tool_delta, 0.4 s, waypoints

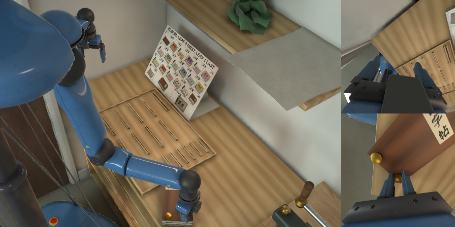R 72 1269 709, 0 100 0, 53 0 84, 23. L -360 1110 1450, 0 100 0, 98 0 -20, 94. Base. Camera 2136, 1 72 70, 100 -1 0

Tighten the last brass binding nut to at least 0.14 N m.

R500500500500500587492 L500500500500500500500
